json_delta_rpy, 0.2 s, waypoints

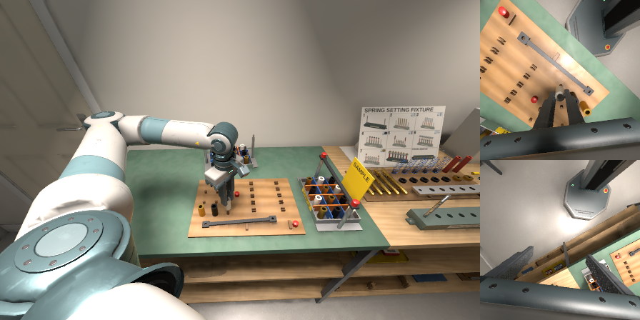R 444 -275 329, 0 0 -100, 0 100 0, 128. L 416 331 93, 0 0 -100, -100 4 0, 23. Base. Head 37 39. Camera 123 52 602, 62 47 -63, 60 -80 0

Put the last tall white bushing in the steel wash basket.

{"right": {"position": {"x": 0.2, "y": 0.0, "z": 0.0}, "rotation": {"roll": 0.0, "pitch": -0.1, "yaw": 0.0}}, "left": {"position": {"x": 38.6, "y": 23.4, "z": 31.2}, "rotation": {"roll": 0.1, "pitch": 0.2, "yaw": 0.1}, "grip": 0.10}}
